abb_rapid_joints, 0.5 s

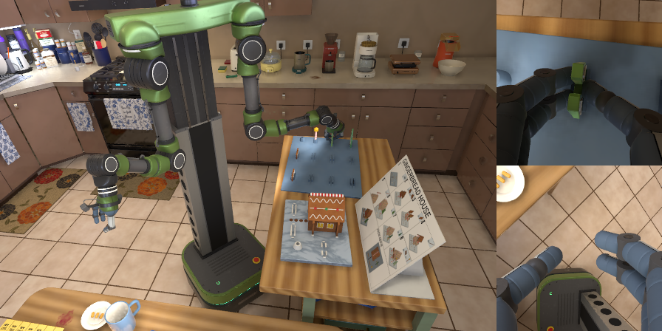R joints 60 -7 132 14 -103 109, 230 -545 160, -28 -35 -89, -93 -12 34, 29, tips 0 -24 146, 12 22 147, -12 23 147. L joints 64 -6 106 -14 -55 152, 191 654 48, -41 34 -84, 71 71 -6, 2, tips 0 9 145, 12 -10 147, -12 -10 147. Torso joints 752. Base. Camera 1206 -518 942, -70 43 -57, 56 83 -6
T_ROB_R: MoveAbsJ [60.1,-7.1,132.3,14.1,-103.2,108.9], vmax, fine, tool0;
T_ROB_R: g_MoveTo 29.1;
T_ROB_R: Set_thumb [0.0,-23.9,145.8];
T_ROB_R: Set_index [11.5,22.1,146.8];
T_ROB_R: Set_middle [-11.5,22.6,146.9];
T_ROB_L: MoveAbsJ [63.6,-5.9,106.1,-13.7,-55.2,151.7], vmax, fine, tool0;
T_ROB_L: g_MoveTo 2.3;
T_ROB_L: Set_thumb [0.0,9.4,145.2];
T_ROB_L: Set_index [11.5,-10.2,146.6];
T_ROB_L: Set_middle [-11.5,-9.8,147.0];
Set_torso [752.1];
Set_base [0.0,0.0,0.0];

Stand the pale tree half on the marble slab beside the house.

T_ROB_R: g_MoveTo 29.4;
T_ROB_R: Set_thumb [0.0,-24.0,145.8];
T_ROB_R: Set_index [11.5,22.2,146.8];
T_ROB_R: Set_middle [-11.5,22.7,146.9];
T_ROB_L: MoveAbsJ [63.0,-5.9,111.1,-12.3,-60.2,149.6], vmax, fine, tool0;
T_ROB_L: g_MoveTo 0.0;
T_ROB_L: Set_thumb [0.0,0.6,141.4];
T_ROB_L: Set_index [11.5,-3.2,143.8];
T_ROB_L: Set_middle [-11.5,-1.9,144.0];
Set_base [0.0,-0.1,0.0];
